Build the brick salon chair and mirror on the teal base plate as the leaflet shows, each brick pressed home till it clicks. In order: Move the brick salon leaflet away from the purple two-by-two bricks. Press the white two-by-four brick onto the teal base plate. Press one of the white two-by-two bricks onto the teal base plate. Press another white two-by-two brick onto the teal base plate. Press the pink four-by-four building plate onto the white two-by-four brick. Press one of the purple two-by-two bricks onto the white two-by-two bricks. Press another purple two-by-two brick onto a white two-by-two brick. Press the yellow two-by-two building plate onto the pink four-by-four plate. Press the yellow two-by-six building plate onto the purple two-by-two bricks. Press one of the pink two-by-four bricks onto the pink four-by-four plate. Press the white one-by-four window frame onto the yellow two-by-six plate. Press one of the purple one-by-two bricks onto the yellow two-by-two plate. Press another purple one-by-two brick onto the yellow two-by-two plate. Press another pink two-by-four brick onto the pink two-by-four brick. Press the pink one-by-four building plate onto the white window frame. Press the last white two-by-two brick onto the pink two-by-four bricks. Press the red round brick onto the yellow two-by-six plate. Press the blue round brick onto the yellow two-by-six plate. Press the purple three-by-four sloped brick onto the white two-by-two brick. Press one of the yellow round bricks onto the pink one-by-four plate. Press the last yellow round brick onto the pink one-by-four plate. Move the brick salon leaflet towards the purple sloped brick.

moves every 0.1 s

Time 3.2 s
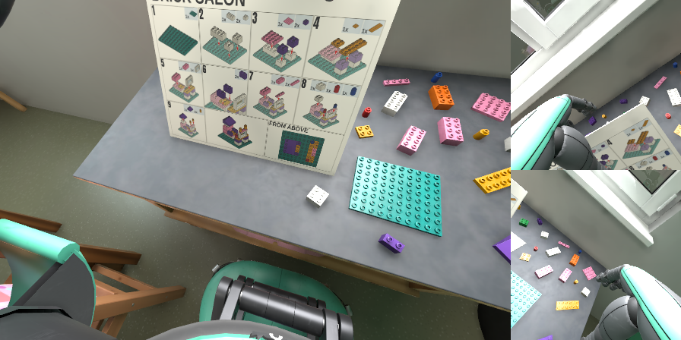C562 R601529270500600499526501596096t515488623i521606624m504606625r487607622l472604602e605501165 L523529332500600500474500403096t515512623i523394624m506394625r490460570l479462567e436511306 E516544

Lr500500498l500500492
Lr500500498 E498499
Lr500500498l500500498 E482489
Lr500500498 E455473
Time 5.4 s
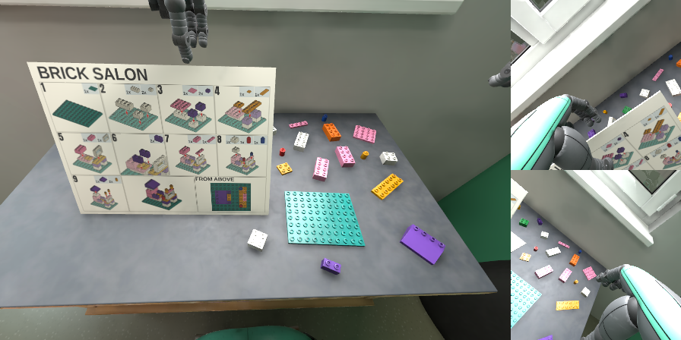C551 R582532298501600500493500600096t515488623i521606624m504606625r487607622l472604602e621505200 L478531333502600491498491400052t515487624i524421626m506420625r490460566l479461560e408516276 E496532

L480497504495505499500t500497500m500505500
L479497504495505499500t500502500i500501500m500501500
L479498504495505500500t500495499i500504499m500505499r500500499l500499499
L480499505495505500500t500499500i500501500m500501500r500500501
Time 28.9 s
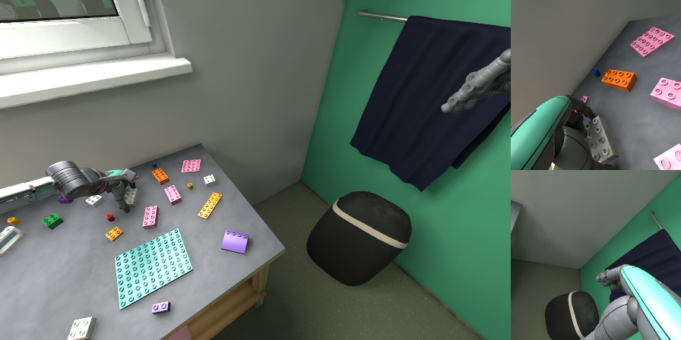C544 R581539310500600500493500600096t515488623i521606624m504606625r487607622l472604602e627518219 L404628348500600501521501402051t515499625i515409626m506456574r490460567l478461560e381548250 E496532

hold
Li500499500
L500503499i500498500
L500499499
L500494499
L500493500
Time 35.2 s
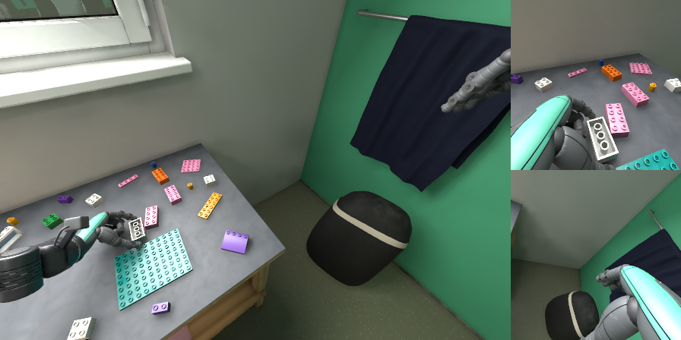C545 R581539310501600499493501600096t515488623i521606624m504606625r487607622l472604602e627517219 L422627318550581530552500415052t515499624i515408626m506456574r490460566l479461560e374542221 E496532

L500500499
Lt499498500i500502500
Lt499492500i500507500
Lt499489500i500511500
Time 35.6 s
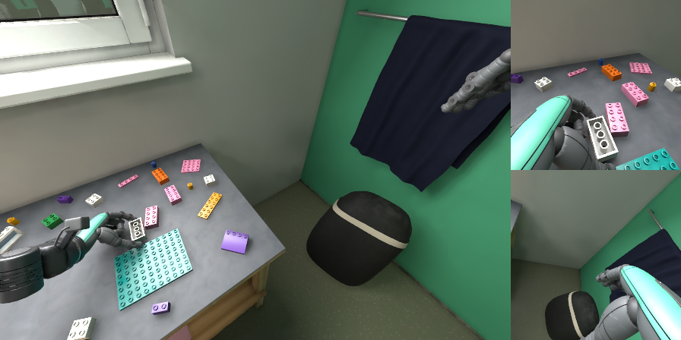C545 R581539310501600499493501600096t515488623i521606624m504606625r487607622l472604602e627517219 L422627318550581530552500415048t515496625i515410626m506456574r490460566l479461560e374542221 E496532

Lt499489500i500511500
Lt500498500i500502500l500500499
Lt500490500i501510500m500500498r500499498l500500498
Lt501481498i502518498m500500497r500500497l500500497
Lt501477497i502522497m500500497r500500497l501500497
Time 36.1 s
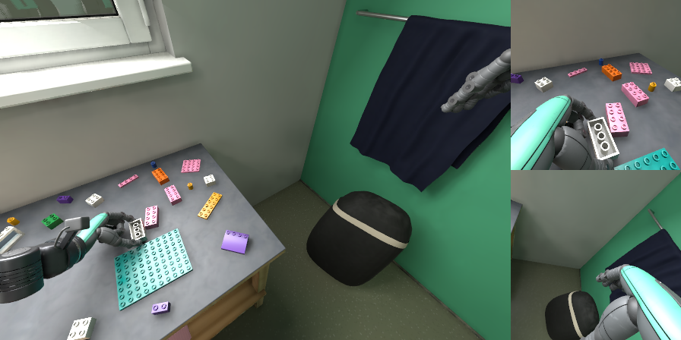C545 R581539310501600499493501600096t515488623i521606624m504606625r487607622l472604602e627517219 L422627318550581530552500415039t515490625i515416626m506456572r490460565l479461558e374542221 E496532

Lt502476496i502523496m500500497r500500497
Lt502476496m500500497r500500497l501499497
Lm500500497r500500497
Li502523497m500500497r500500497l500500498
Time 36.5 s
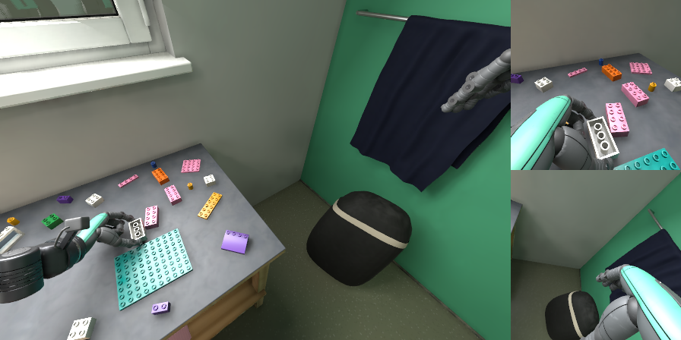C545 R581539310501600499493501600096t515488623i521606624m504606625r487607622l472604602e627517219 L422627318550581531552500415038t515489624i515417625m506456569r490460561l479460555e374542221 E496532

Lm500500497r500500497l500500498
L499498500
L496492500499501503500i502524497m500500497r500499498l500499498
L493485499496502508500
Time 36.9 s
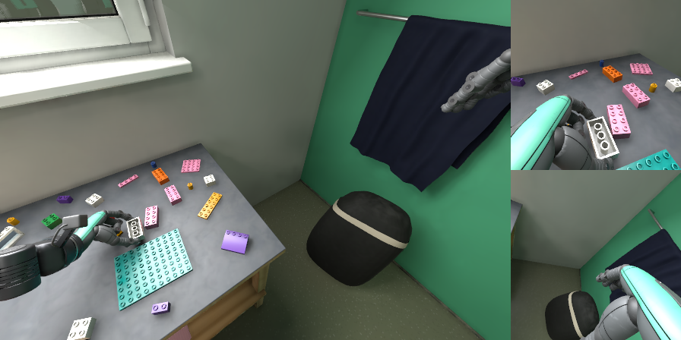C545 R581539310501600499493501600096t515488623i521606624m504606625r487607622l472604602e627517219 L420625318548583529552500414038t515489624i515416625m506456565r491460558l479460552e374542220 E496532

L488484497492505514500
L483487496489508519500m500499498r499499499l500499499
L481491495488509523500
L480494494488510525500
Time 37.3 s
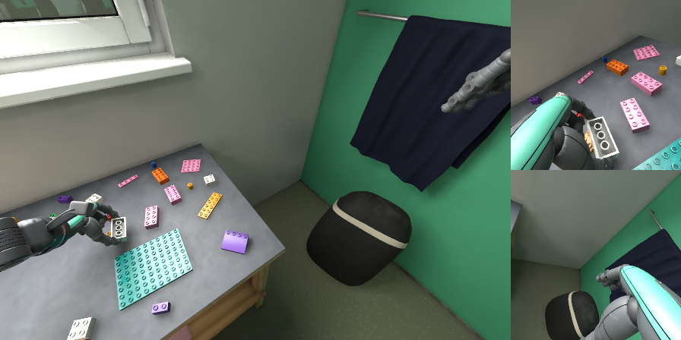C545 R581539310501600499493501600096t515488623i521606624m504606625r487607622l472604602e627517219 L412620315523597511542500409038t516489624i515416625m506455562r490459557l478459551e374540218 E496532

L480495494489510526500t500477497r500498499
L479496494490510526500
L479498494491510526500
L479499494491509526500
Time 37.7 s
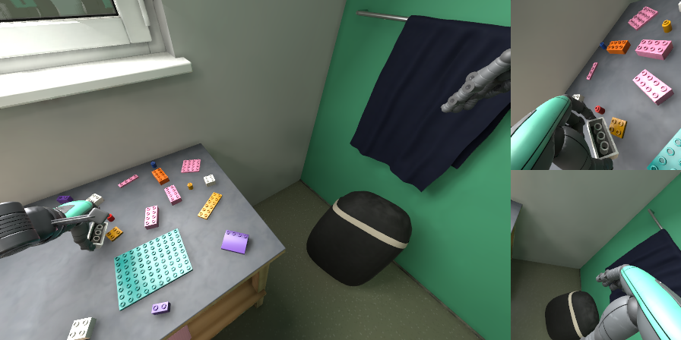C545 R581539310501600499493501600096t515488623i521606624m504606625r487607622l472604602e627517219 L401619311485599495528500404038t514489624i515417625m506455562r490457556l478459551e374540221 E496532

L479499493492509527500
L478499493494509527500
L479501492495510527500
L479502492496510527500
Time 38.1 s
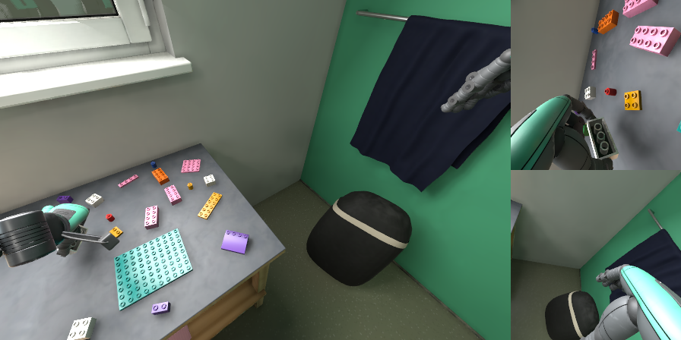C545 R581539310501600499493501600096t515488623i521606624m504606625r487607622l472604602e627517219 L390618308446584492515499401038t514489624i515417625m506455562r490457556l478459551e374542224 E496532

L479504492497509527500t502476497
L481507492497508525500e501505509
L485512494498506519500e501504509
L489513497500505512500e501503508
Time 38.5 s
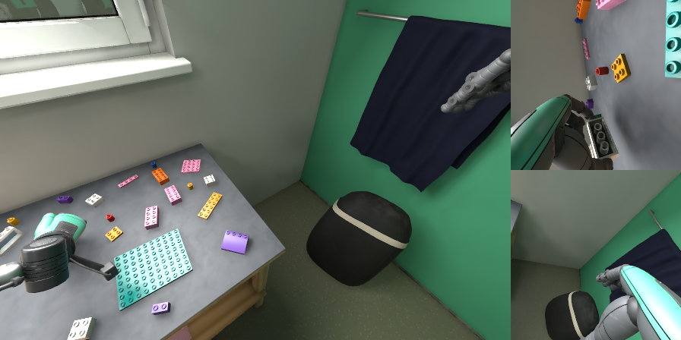C545 R581539310501600499493501600096t515488623i521606624m504606625r487607622l472604602e627518219 L382621306423563495505499400038t514489624i515417625m506455562r490457556l478459551e374544227 E496532

L496510497500503506500e501503505
L499503499
hold
hold
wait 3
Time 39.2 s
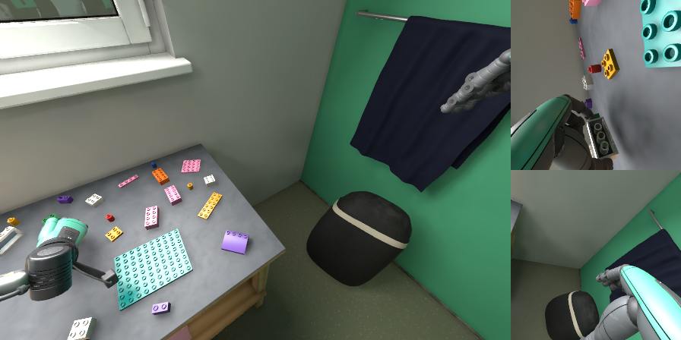C544 R581539310501600499493501600096t515488623i521606624m504606625r487607622l472604602e627518219 L381623305419559498502499400038t514489625i515417625m506455562r490457556l478459551e374545228 E496532

hold
L500500500
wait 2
L500504500t503476497
L501507500
L500508499
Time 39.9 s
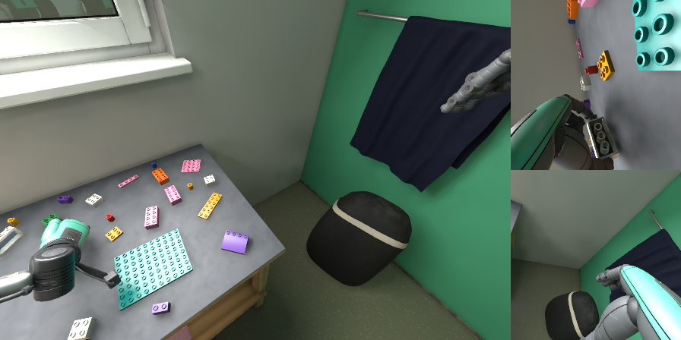C544 R581539310501600499493501600096t515488623i521606624m504606625r487607622l472604602e627518219 L382625305420559498502499400038t516489625i515417625m506455562r490457556l478459551e375546229 E496532

L499507499
L500505500
hold
L500502500
hold
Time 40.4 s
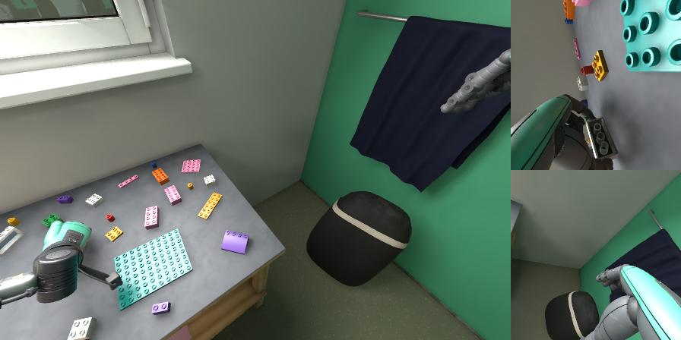C544 R581539310500600499493501600096t515488623i521606624m504606625r487607622l472604602e627518219 L381627305419559497503499400039t514490625i514416625m506455562r490457556l478459551e375546231 E496532

hold
L500501500
Lt503482498i502518498
L500500500t501494500i501506500
Lt500501500i500499500
Lt500501500i500499500
Lt500502500i500498500
Lt500502500i500498500
Lt500506500i500495500m500500502r500501501l500501501
Lm500501506r500500503l501502503
Lt501504500i501497500m500501508r500501504l500502505
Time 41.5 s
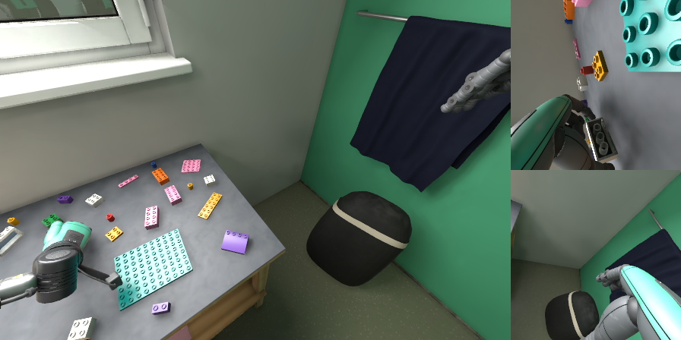C544 R581539310501600499493501600096t515488623i521606624m504606625r487607622l472604602e627518219 L381627305420559497502499400048t514496625i514410625m506456565r490458557l478460552e375546230 E496532

Lm500501507r500503504
Lm500500506r500502505l500500502
L500500500r500501505l500499503
hold
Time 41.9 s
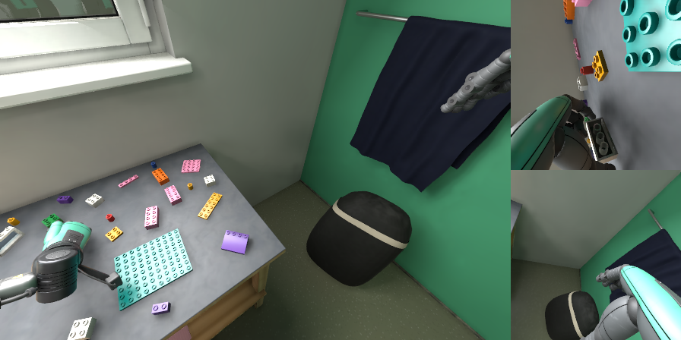C544 R581539310501600499493501600096t515488623i521606624m504606625r487607622l472604602e627518219 L381627305419559497503499400050t515497625i515409625m506456573r490460564l478460557e375546230 E496532

Lm500500501l501500502
Lr500500501l501500501
L500498500r500500501
L500490500500500497500l500500501
L499482500500499492500t500502500i500498500
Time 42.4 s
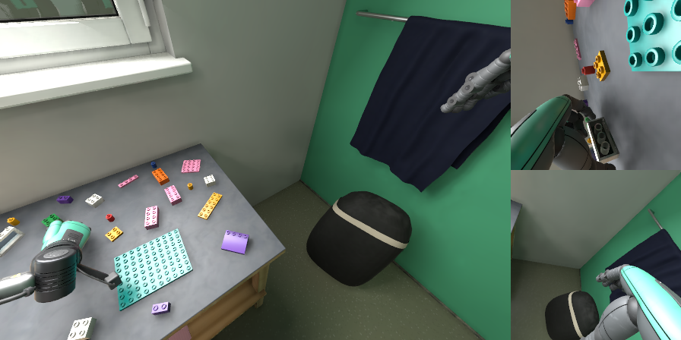C545 R581539310501600499493501600096t515488623i521606624m504606625r487607622l472604602e627518219 L381625305420561498502499400050t515497625i515409625m506457574r490460566l479460559e375546229 E496532

L497482499500499483500l500501501
L496487499500500474500t500501500
L495490500501500469500
L495491500501499468500
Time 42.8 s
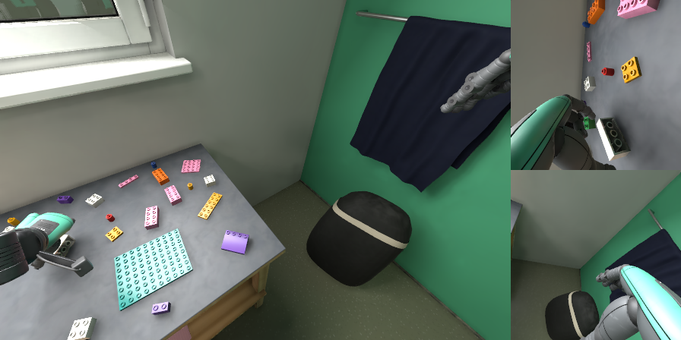C544 R581539310500600499493501600096t515488623i521606624m504606625r487607622l472604602e627518219 L381620305446584497503498400052t515499625i515408625m506457574r490460566l478461560e374539214 E496532

L495492500501499468500
L495492500502500468500e504495475
L495493500502500470500e503498483
L495495500501499472500
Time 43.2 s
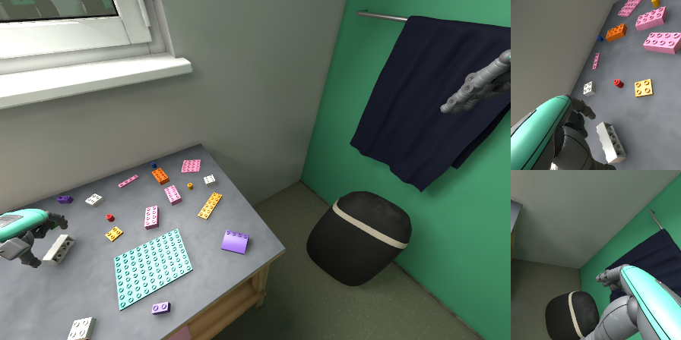C544 R581539310500600499493501600096t515488623i521606624m504606625r487607622l472604602e627518219 L380618305489599499502499400052t515499625i515408625m506457574r490460566l478461560e375537204 E496532

L495495500501499473500
L496497499500499473500e500507501
L496496500501500473500
L496496500501500471500
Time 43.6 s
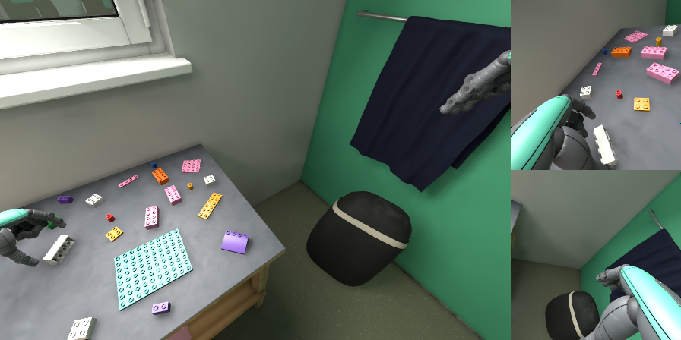C545 R581539310501600499493501600096t515488623i521606624m504606625r487607622l472604602e627518219 L380616305528596500503499400052t515499625i515407625m506457574r490460566l478461560e375538204 E496532

L496495501501500472500
L497502501501500478500
L498509500501500486500
L499508500501500493500
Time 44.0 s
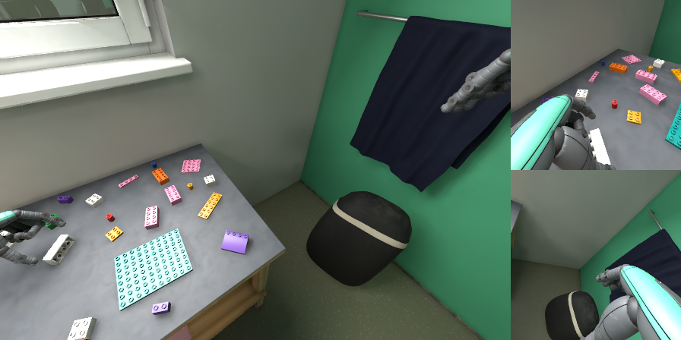C544 R581539310501600499493501600096t515488623i521606624m504606625r487607622l472604602e627518219 L379616305557582501503500400052t515499625i515407625m506457574r490460566l478461560e374541210 E496532

hold
hold
L501501500
L499509499499501500500
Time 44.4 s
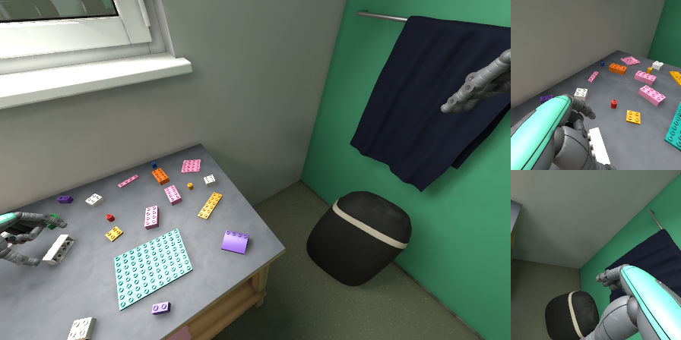C544 R581539310501600499493501600096t515488623i521606624m504606625r487607622l472604602e627518219 L379617305559581502503500400052t515499625i515407625m506457574r490460566l478461560e374541211 E496532

L497518498
L498522498499501499500
L499519499
L500510500
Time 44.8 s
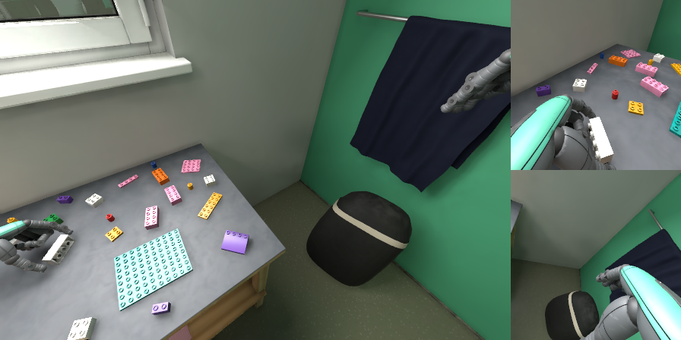C545 R581539310501600499493501600096t515488623i521606624m504606625r487607622l472604602e627518219 L378625305560580500501499400052t515499625i515407625m506457574r490460566l478461560e374542216 E496532

hold
hold
Lt500499500i500503500
L500500500t500493500i500509500
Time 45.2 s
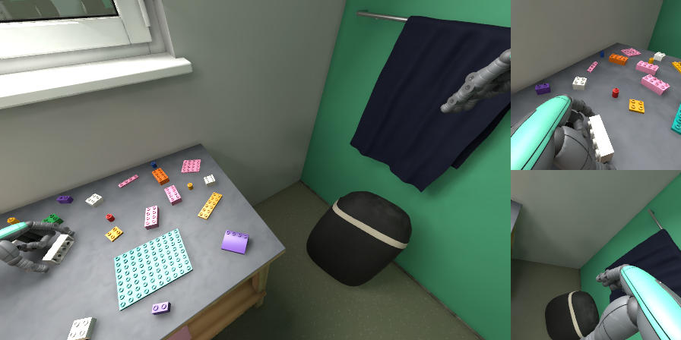C544 R581539310501600499493501600096t515488623i521606624m504606625r487607622l472604602e627518219 L378626305559580500501499400051t515499625i515408625m506457574r490460566l478461560e374542217 E496532

Lt500489500i500512500
Lt500490500i500510500
Lt500496500i500501500
Lt500494500i500508500m500500499r500500499l500500499
Lt501485499i502517498m500500497r500500497l501500497
Lt501478498i502524497
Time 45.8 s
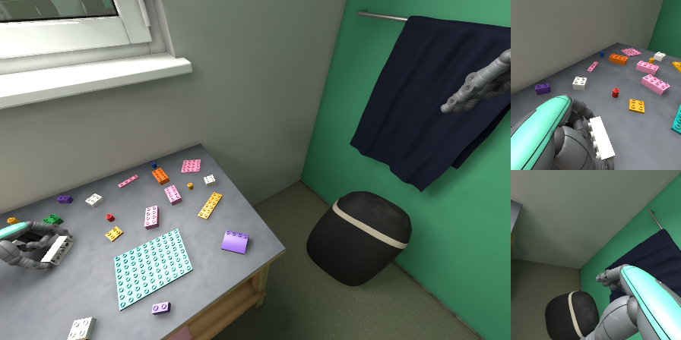C545 R581539310501600499493501600096t515488623i521606624m504606625r487607622l472604602e627518219 L378626305559580500501499400039t515491625i515418625m506456572r490460564l479461558e374542217 E496532

Lm500500497r500500497l501499497
Lt502476497i502524496m500500497r500500497l501499497
Lm500500497r500500497
Lm500500497r500500497l500500498
hold
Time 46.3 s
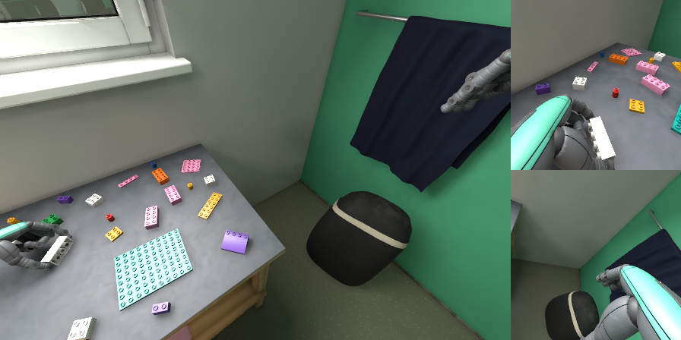C545 R581539310501600499493501600096t515488623i521606624m504606625r487607622l472604602e627518219 L378626305559580500501499400039t516491625i515419625m506456568r490460560l479460554e374542217 E496532

L501499500500500501500t501476497m500500497r500499497l500500498
L502492499500500504500
L503484499500500509500m500500497l500499498
L504485498500501519500m500499498r499499499
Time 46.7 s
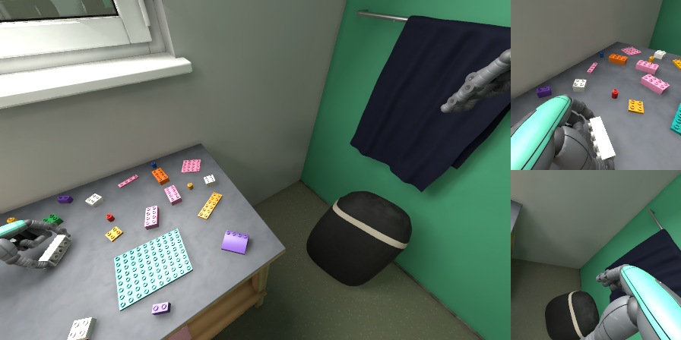C545 R581539310501600499493501600096t515488623i521606624m504606625r487607622l472604602e627518219 L379624304556583500501499400039t516491625i515419625m506456565r490459558l479460552e374541212 E496532

L506489498500501526500
L506492499500500527500
L505495499500500526500m500499499r500499499l500499499
L505497499500501524500e501486498
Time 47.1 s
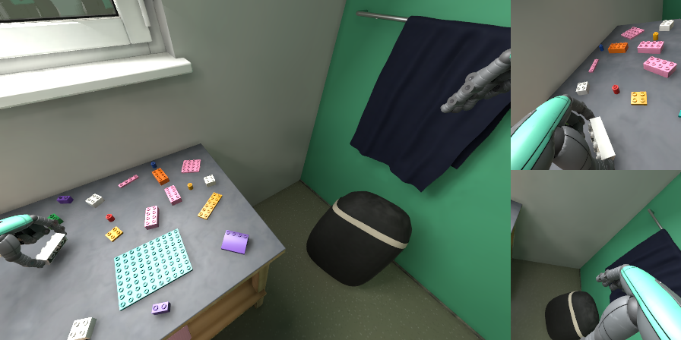C544 R581539310501600499493501600096t515488623i521606624m504606625r487607622l472604602e627518219 L380621304518598499501499400039t516491625i515419625m506455563r490458557l478459551e375537204 E496532

L506498499500501523500
L506499499500500523500
L505499499500500525500
L506501498500500529500
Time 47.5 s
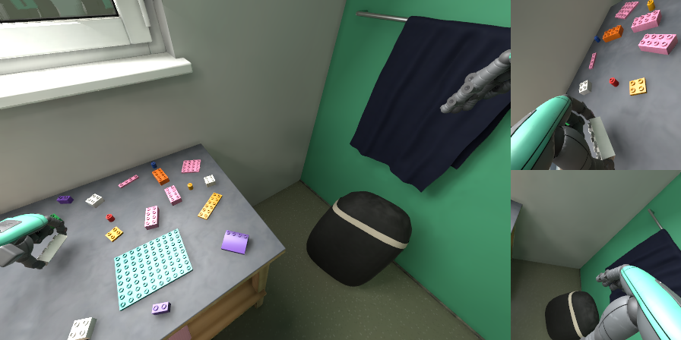C544 R581539310501600499493501600096t515488623i521606624m504606625r487607622l472604602e627518219 L381620303483599499501499400040t516491625i515419625m506455563r490458556l478458551e375534205 E496532

L507501499500500532500
L507502500501500533500
L506504499501501533500
L506506498500501532500
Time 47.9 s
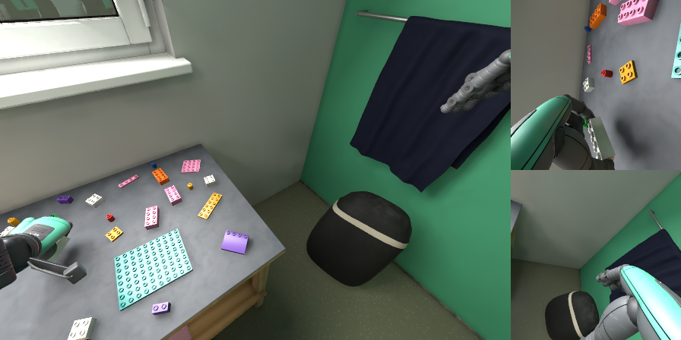C544 R581539310501600499493501600096t515488623i521606624m504606625r487607622l472604602e627518219 L383621302440580499501500400040t516491625i515419625m506455563r490458556l478458551e374539214 E496532

L505510498500500527500
L503514499500500520500
L502513499500500512500
L501507499
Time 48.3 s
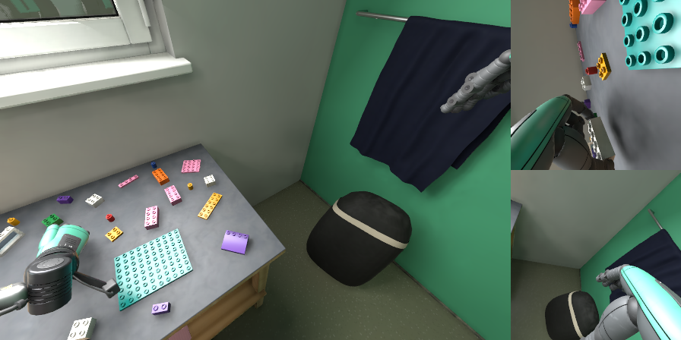C545 R581539310501600499493501600096t515488623i521606624m504606625r487607622l472604602e627518219 L384625302419558500501500400040t516491625i515419625m506455563r490458556l478458551e374547227 E496532

hold
hold
hold
L500504500
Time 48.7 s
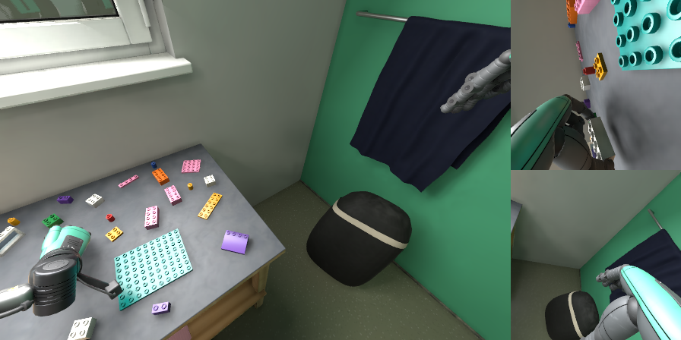C544 R581539310501600499493501600096t515488623i521606624m504606625r487607622l472604602e627518219 L384625302418558499501500400040t516491625i515419625m506455563r490458556l478458551e375547228 E496532

L500507500500500501500
L500508500
L500507500
L500505500
